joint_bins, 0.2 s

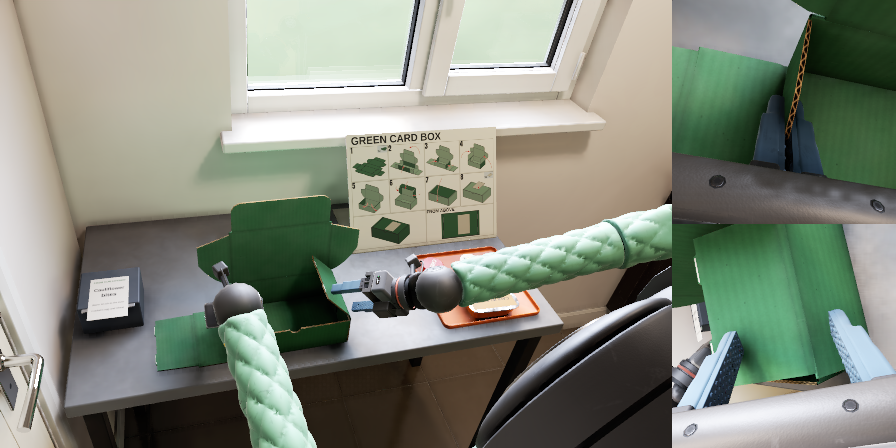R joints 41 42 -85 107 -9 -35 136, 694 -48 101, 69 48 -54, -18 -61 -77, 70. L joints 9 3 -8 90 10 -60 -9, 814 164 32, 60 -17 -78, -27 -96 0, 2. Torso joints 926. Base. Camera 60 447 926, 64 -45 -62, -51 -85 9

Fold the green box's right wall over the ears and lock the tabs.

129 127 127 125 131 132 126 161 128 128 128 128 128 128 128 0 128 128 128 128
